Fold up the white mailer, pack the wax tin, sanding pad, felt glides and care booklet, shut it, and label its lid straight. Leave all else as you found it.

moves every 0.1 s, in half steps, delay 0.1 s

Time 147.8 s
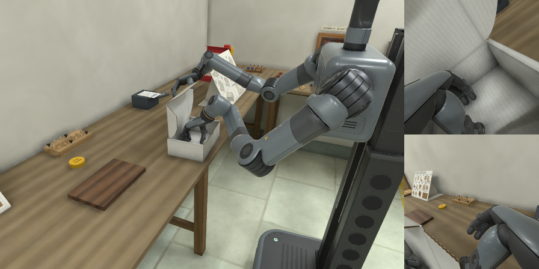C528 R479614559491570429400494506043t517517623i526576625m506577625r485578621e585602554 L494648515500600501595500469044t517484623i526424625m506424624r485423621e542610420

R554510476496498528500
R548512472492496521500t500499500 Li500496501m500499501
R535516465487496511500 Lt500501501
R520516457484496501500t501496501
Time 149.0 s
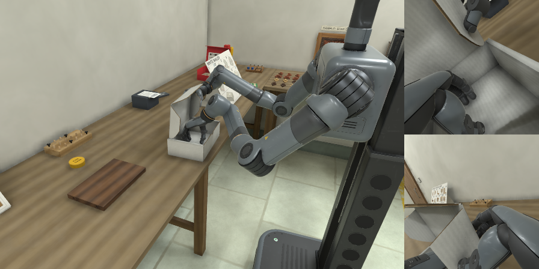C528 R488618539489552415401489506046t516514624i526576625m506577625r485578621e596616543 L495648515501600500595499468044t517483624i526423625m506423624r485423621e542610420

Rt501502500
hold
R497496512t501503499 Lt500503501m500499501
R501480536
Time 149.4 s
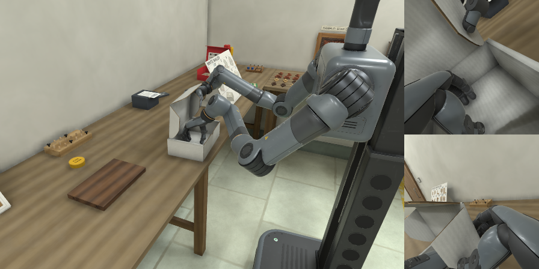C528 R488618539489552416401489506046t517514624i526576625m506577625r485578621e596616543 L495648515500600500595500468044t517483623i526423625m506423624r485423621e542610420

R505466559 L502518496
R506458573 L504510496
R508454579t500501500 L504498494t501503500i500499500m500499500
R511450583 L506484495t501503500
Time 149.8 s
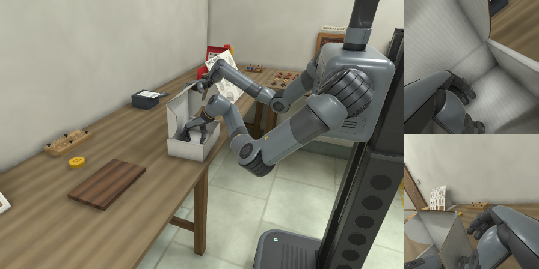C528 R489611550489552416401489506043t518517623i526576625m506577625r485578621e594612549 L495648515501600500595499468045t517483624i526421625m506422625r485423621e542610420

R511458567t499500501 L504478496t500500499i500502500
R505478533 L502486498t500498500i500503500m500501500
hold
Lt500499500
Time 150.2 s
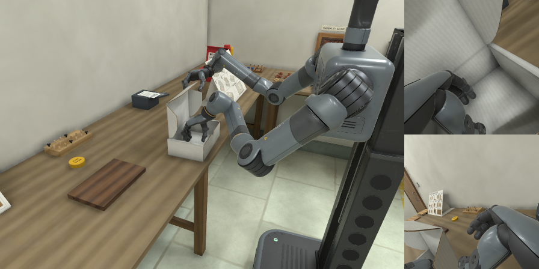C528 R491603563489552415401489506043t517517624i526576625m506577625r485578621e592606556 L496645514501600499595499468047t517485624i526422625m506422625r485423621e542610420

hold
hold
R502500500 L502500500
L504500498
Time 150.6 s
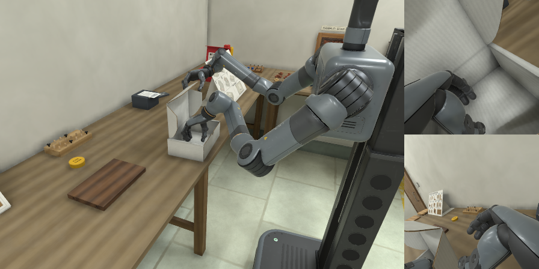C528 R491603563489552416401489506043t517517624i526576625m506577625r485578621e592606556 L496645514501600499595498468045t517484624i526423625m506423625r485423621e542610420

R502500500
L500502498
hold
hold
L500500500
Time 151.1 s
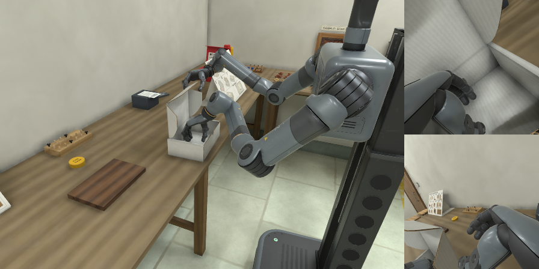C528 R491603563489552416401489506043t517517624i526576625m506577625r485578621e592606556 L496645514501600499595499468045t517484624i526423625m506423625r485423621e542610419

R500492498e496494498 L500492500e496490500
R500478498e496480496 L500478500e496476500
R500464500e498464498 L500464500e500464500
R500452500e500456502 L502452500e500458500
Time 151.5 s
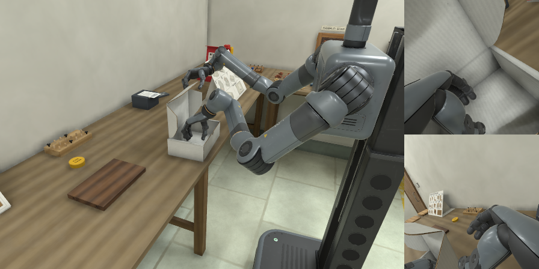C528 R491600563489552416401489506043t517517624i526576625m506577625r485578621e592604556 L496641514501600499595498468045t517484624i526423625m506423625r485423621e542607419

R502446500e500456502 L502448500e498456500
R502452500e500458502 L500450500e498458500
R500460500e500460500 L498458498e500460500
R500462498e500460500 L500462500e500460500
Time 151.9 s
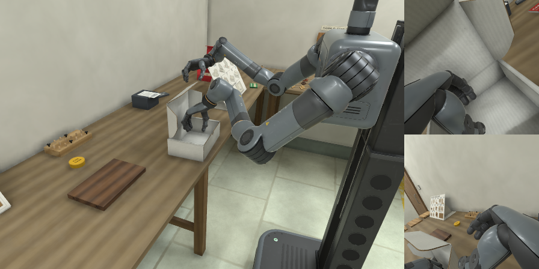C528 R491589563489552416401489506043t517517624i526576625m506577625r485578621e592594556 L496630514501600499595499468045t517484624i526423625m506423625r485423621e542598419

R500462498e500460500 L500462500e500460500
R500462500e500460500 L500460500e500460500
R500464500e500460500 L500464500e502462500
R500472500e502464498 L500474500e502462498
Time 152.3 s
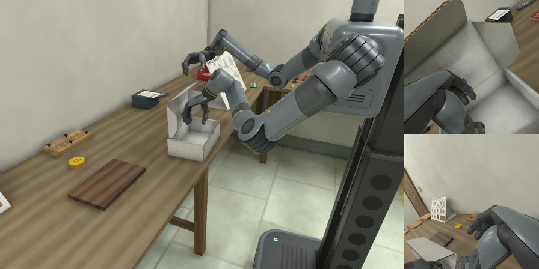C528 R491581563489552416401489506043t517517624i526576625m506577625r485578621e592586556 L496622514501600499595499468045t517484624i526423625m506423625r485423621e542589419

hold
hold
hold
hold
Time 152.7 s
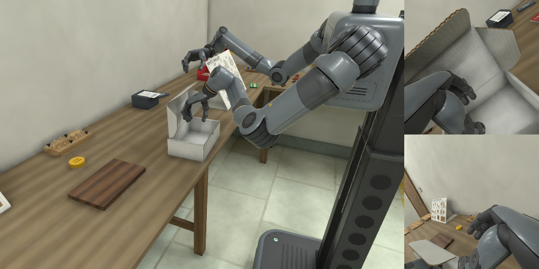C528 R491578563489552416401489506043t517517624i526576625m506577625r485578621e592581556 L496620514501600499595498468045t517484624i526423625m506423625r485423621e542584419

hold
R526518498514502497500 L543484483t500503500i500497500m500497500r500497500
R550540496531504492500 L583472465t500508500i501492500m500491500r499491500
R561548493537504493500 L589474445t500513500i501487500m500486500r499486500
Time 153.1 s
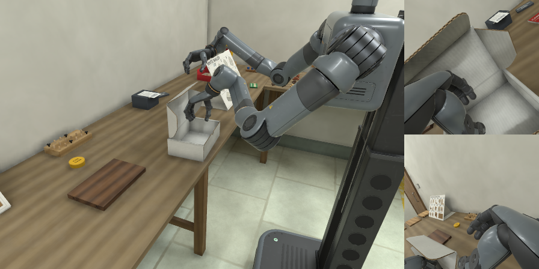C528 R494582563489559420401491506043t517517624i526576625m506577625r485578621e594582556 L502618512501600499595498468047t517485624i526422625m506422625r485422621e543586418

R561548493539502493500 L572482430t500515500i501485500m500485500r499485500
R557552495539502491500 L553494414500498498500e527516420
R555552494537504493500 L536502403e528508408
R555552494537504493500 L516504397498498500500e530500404
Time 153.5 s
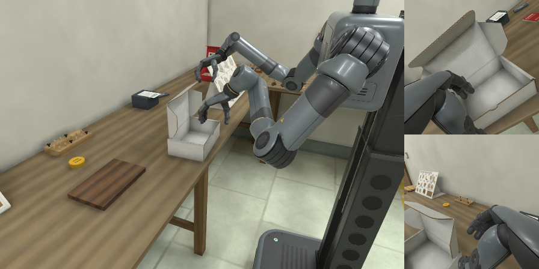C528 R506592563491578438400494507043t517517624i526576625m506577625r485578621e609589555 L515615498501600500595499469076t517499624i528407625m506407625r483407621e550591404

R557552493537502491500 L500502398498496500500e530492404
R557552495537502491500 L478502402500496500500e526482408
R557552495537504493500 L457504406500496500500e521474411
R555554494537504493500 L443506407500496500500e519466419
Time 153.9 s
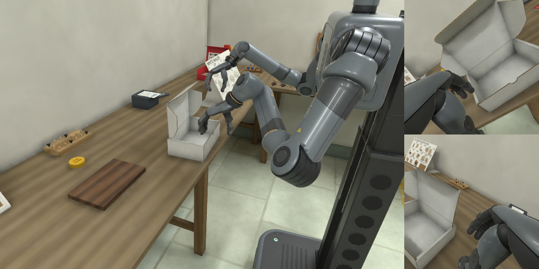C528 R520605563494594466400497508043t517517624i526576625m506577625r485578621e624593553 L514615474501600500596499471080t517502624i528405625m506405625r483406621e556589383

R555554492537502493500 L437506409500496500500
R557554493537502491500 L435504412
R553550494535504493500 L432504418500496502500
R532530497522502496500 L426504424500494502500
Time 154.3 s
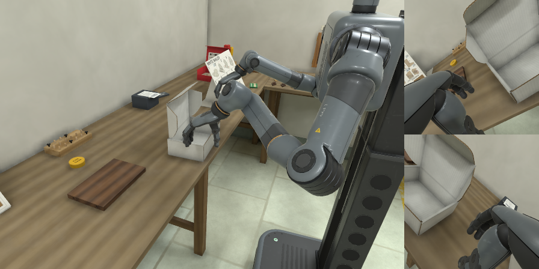C528 R531616563498599490401499510043t517517624i526576625m506577625r485578621e639594548 L503616457501600501596499473080t517501624i528405625m506405625r483406621e560581366

R510510499 L419504431
L411506441500496502500e486470481
L404506448
L401504454500496502500
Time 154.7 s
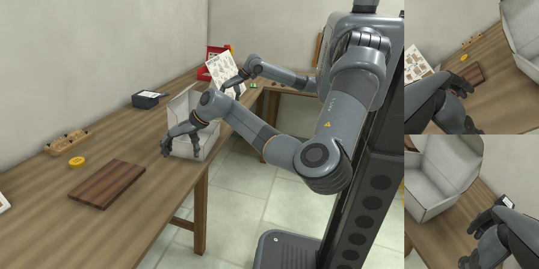C528 R535620563500600500401500511043t517517624i526576625m506577625r485578621e644594546 L483618440500600501597500477080t517501624i528405625m506405625r483405621e560575359

L401502458502496502500
L399502460502496502500
L399504460500496502500
L399504462500496502500
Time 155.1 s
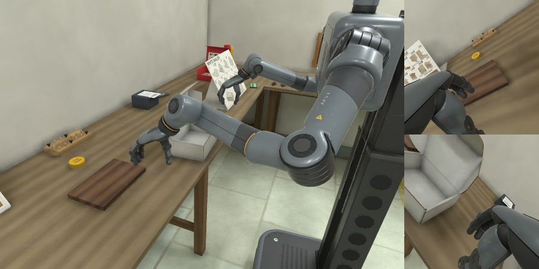C528 R536620563500600500401500511043t517517624i526576625m506577625r485578621e644594546 L461618430500600502598501479080t517501624i528405625m506405625r483405621e553571362

L399504462500496502500
L399504460500496502500
L407504462500496502500
L442502477
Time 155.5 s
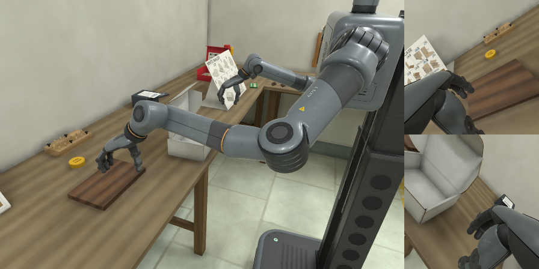C528 R535620563500600500401500511043t517517624i526576625m506577625r485578621e644594546 L438619421499600502598501482080t517501624i528405625m506405625r483405621e543569369

hold
L500500500
hold
hold
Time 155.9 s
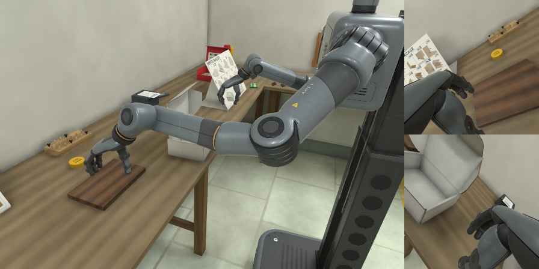C528 R536620563500600500401500511043t517517624i526576625m506577625r485578621e644594546 L433619419499600502598502482080t517501624i528405625m506405625r483405621e539568373

hold
L500502502
L500502502
hold
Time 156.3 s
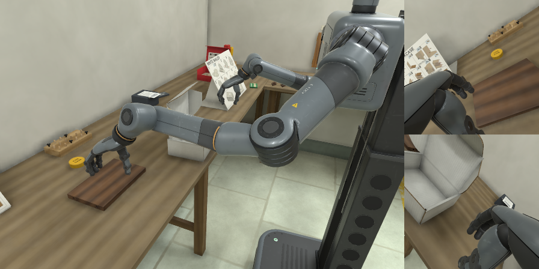C528 R535620563500600500401500511043t517517624i526576625m506577625r485578621e644594546 L433620419499600502598502482080t517501624i528405625m506405625r483405621e539568373

hold
B503500498
B513500494
R498500502 B527500487
B540499480
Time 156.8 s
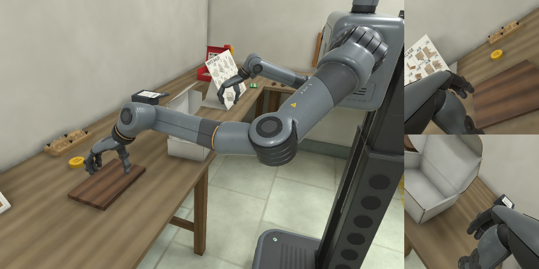C528 R535619563500600500401500511043t517517624i526576625m506577625r485578621e643594547 L432619421498600502598502482080t517501624i528405625m506405625r483405621e536568375

B550499475
L494506508 B557499473
R500502502 B560499473
B559498472
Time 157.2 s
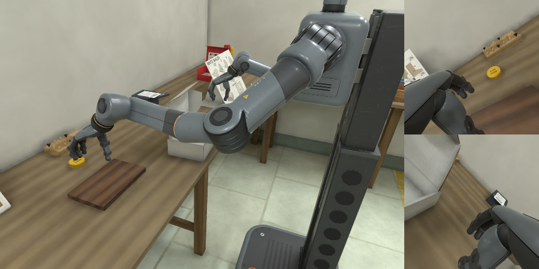C528 R522620577500600500402500518043t517517624i526576625m506577625r485578621e629594553 L409620442499600502597502475080t517501624i528405625m506405625r483405621e511568388

B554498473
B546499478
L504496498 B536499485
R504496496 L504494494 B523500491
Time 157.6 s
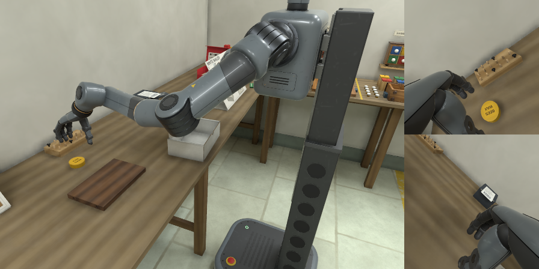C528 R510620594500600499404500526043t517517624i526576625m506577625r485578621e615594560 L386620469499600502594501467080t517501624i528405625m506405625r483405621e484568407

L505494493 B509500496
hold
hold
hold
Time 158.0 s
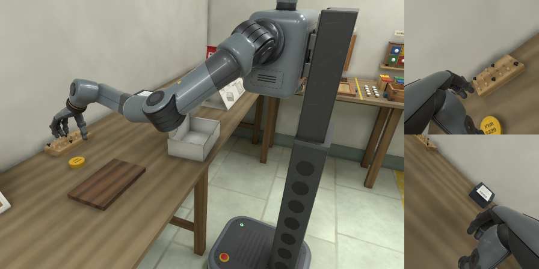C528 R507620598500600500404500528043t517517624i526576625m506577625r485578621e611594563 L381620474499600502594501466080t517501624i528405625m506405625r483405621e477568411

hold
L496504502
hold
hold
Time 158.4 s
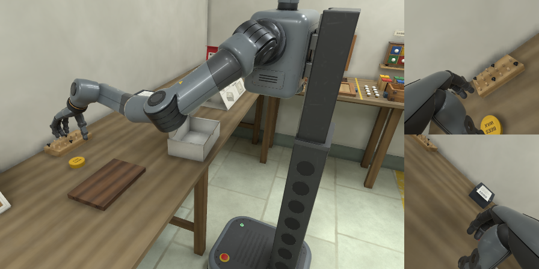C528 R507620598500600500404500528043t517517624i526576625m506577625r485578621e611594562 L381620474499600502594502466080t517501624i528405625m506405625r483405621e478568411

hold
hold
L498532496
L495564490
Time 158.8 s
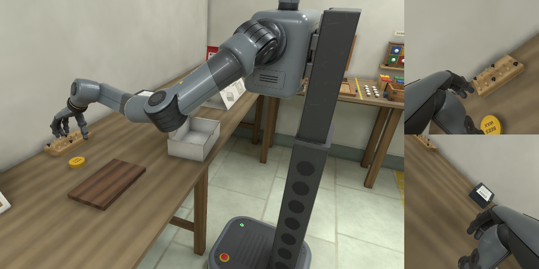C528 R507620597500600500404500528043t517517624i526576625m506577625r485578621e611594562 L382620474499600502594502466080t517501624i528405625m506405625r483405621e478568411

L495578486
L495568486
L499542492
hold
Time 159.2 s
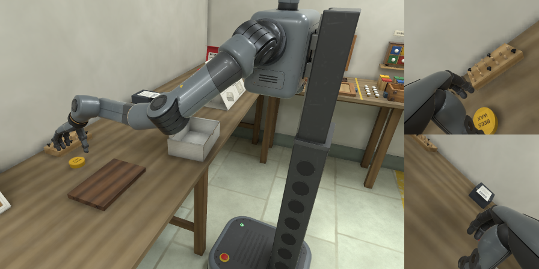C528 R507620597500600500404500528043t517517624i526576625m506577625r485578621e611594562 L380635472499600502594502466080t517501624i528405625m506405625r483405621e479572415

L500500500
hold
L500502500
L500518500
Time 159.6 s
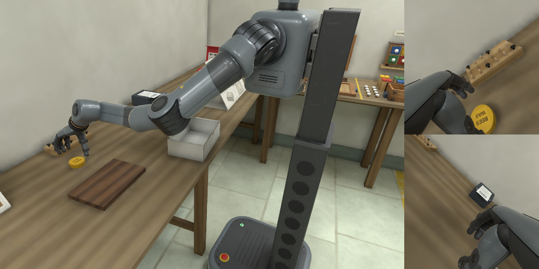C528 R507620598500600500404500528043t517517624i526576625m506577625r485578621e611594562 L380636472499600502594502466080t517501624i528405625m506405625r483405621e479573415

L500536500
L500540500
L500536500
L500530500
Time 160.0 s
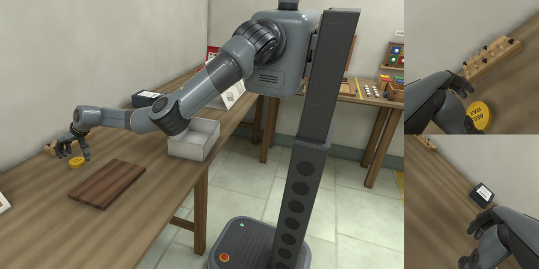C528 R507620598500600500404500528043t517517624i526576625m506577625r485578621e611594562 L380642472499600502594502466080t517501624i528405625m506405625r483405621e479575418

L500522500
hold
hold
L500500498
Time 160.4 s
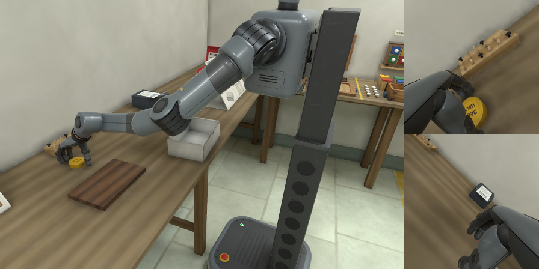C528 R507620598500600500404500528043t517517624i526576625m506577625r485578621e611594562 L380647472499600502594502466080t517501624i528405625m506405625r483405621e480576420

hold
Lt500498500i500502500m500502500r500504500
Lt500492500i499508500m500508500r501509500
Lt500489500i499511500m500512500r501513500
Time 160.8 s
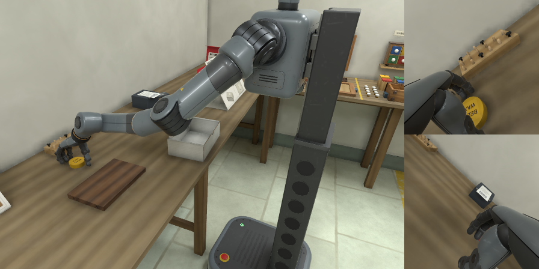C528 R507620598500600500404500528043t517517624i526576625m506577625r485578621e611594562 L380648472499600502594502466080t517501624i528405625m506405625r483405621e480576420

Lt500489500i499511500m500512500r501513500
Lt500489500i499511500m500512500r501512500
Lt500490500i499512500m500512500r501511500
Lt500501500i500501500m500500499r500502500
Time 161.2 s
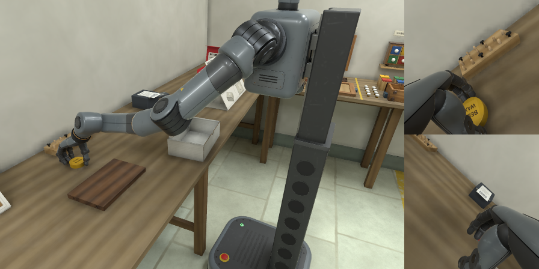C528 R507620598500600500404500528043t517517624i526576625m506577625r485578621e611594562 L380647472499600502594502466057t517490624i527417625m506417625r484420621e480576420

Lt500495500i500499500m500500499r500499500
Lt500487499i500501500m500501499
Lt501484498i500506499m500504499
Lt501487498i500507499m500505499
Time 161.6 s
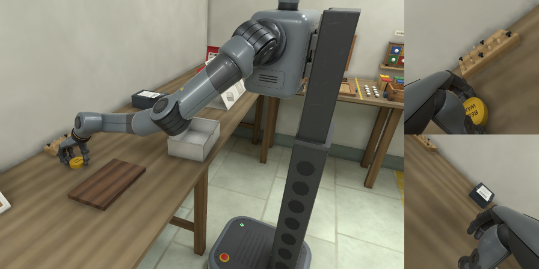C528 R507620598500600500404500528043t517517624i526576625m506577625r485578621e611594562 L380647472499600502594502466052t517488624i527420625m506418625r485424621e480576420

Lt501485498i499511498m500510498r500503500
Lr500504500
hold
Lt501484498m500509499
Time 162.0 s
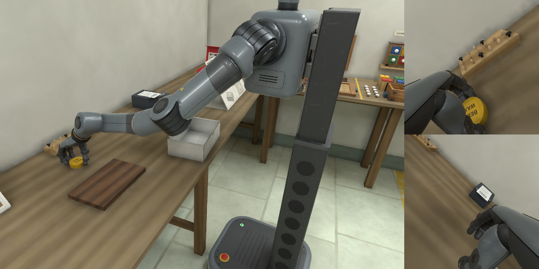C528 R507620598500600500404500528043t517517624i526576625m506577625r485578621e611594562 L380648472499600502594502466051t517487624i526422625m506419624r485426621e480576420

hold
hold
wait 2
L500498500
hold
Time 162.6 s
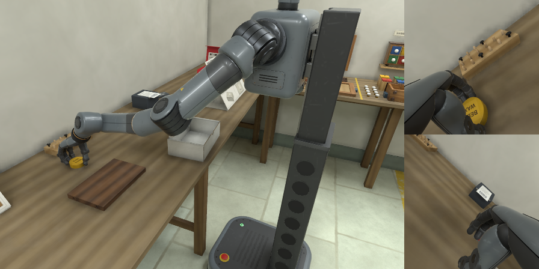C528 R507620598500600500404500528043t517517624i526576625m506577625r485578621e611594562 L380647472499600502594502466050t517487624i526422624m506419625r485428621e480576420

L500498498
hold
hold
R500456500 L502496500
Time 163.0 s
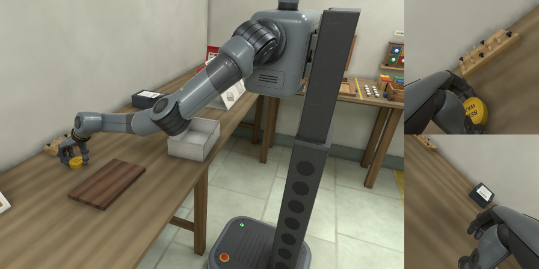C528 R507620598500600500404500528043t517517624i526576625m506577625r485578621e611594562 L380647471499600502594502466050t517487624i526422624m506419625r485428621e480576420

R498414498 L500494500
R496396496 L500490500
R496398498 L500484500
R496398498 L500466500
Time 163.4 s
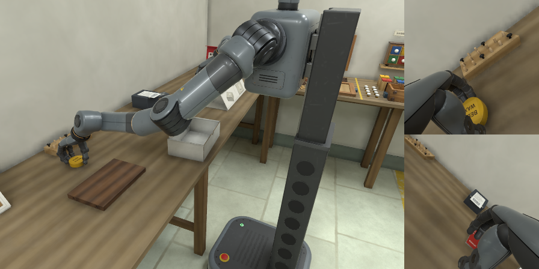C528 R507605597500600500404500528043t517517624i526576625m506577625r485578621e608593568 L380646471499600502594502466050t517487624i526422624m506419625r485428621e480576419

R498400498 L500442500
R498398498 L502418502
R498398498 L508406503500498500500e494470460
R498398498 L527410509
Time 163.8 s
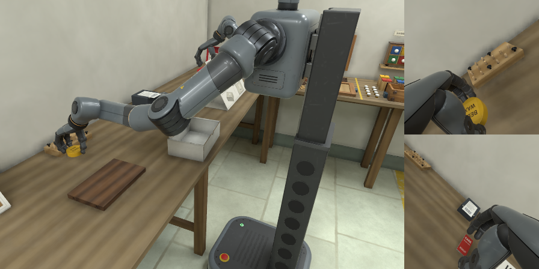C528 R506583597500600500404500528043t517517624i526576625m506577625r485578621e599589577 L380634472499600502594502466050t517487624i526422624m506419625r485428621e479573414

R498406498e461452558 L546420518500496500500
R498442500e486460544 L563428524
R500480502 L575434529500494498500
L579436531500494498500
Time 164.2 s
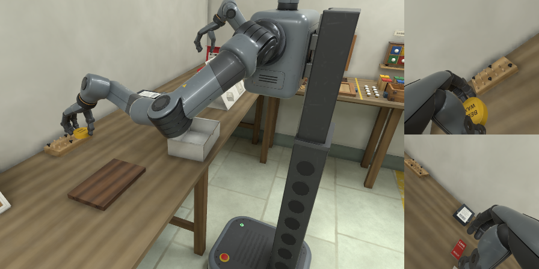C528 R505564597500600500404500528043t517517624i526576625m506577625r485578621e590580588 L392614476498600502595503469050t517487624i526422624m506419625r485428621e481569405

L579438533500494498500
L579440531500494498500
L579440531500494498500
L579438531500494500500
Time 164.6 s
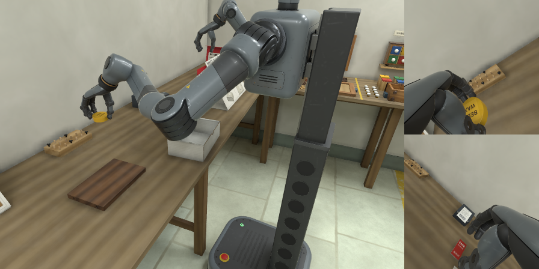C528 R505564597500600500404500528043t517517624i526576625m506577625r485578621e590580588 L407602482498600502596502473050t517487624i526422624m506419625r485428621e484568400

L579436533500494500500
L579438533500494498500e489496511
L579438533500494498500e484494520
L579438533500494498500e481498528
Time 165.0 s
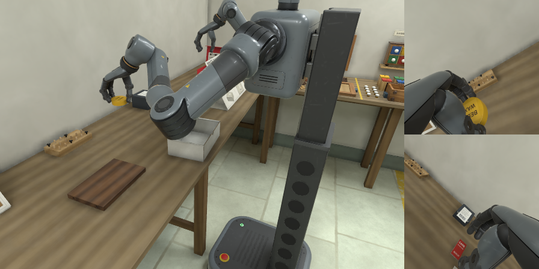C528 R505564597500600500404500528043t517517624i526576625m506577625r485578621e590580588 L427587489498600502598503478050t517487624i526422624m506419625r485428621e483568401

L579436533500494498500
L579438533500494498500
L580438535500494498500
L582436534500494498500e459472554
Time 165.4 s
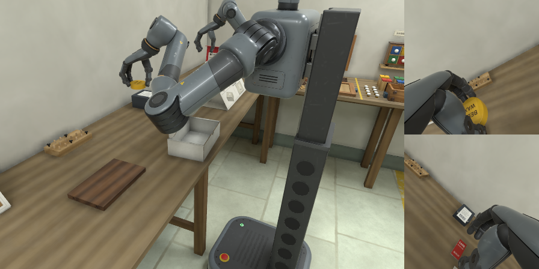C528 R505564597500600500404500528043t517517624i526576625m506577625r485578621e590580588 L442575495497600502598503482050t517487624i526422624m506419625r485428621e479568408

L575440533500496498500e442416528
L546464518e459420508
L515488505500498498500e484466502
Lt502484498i499509499
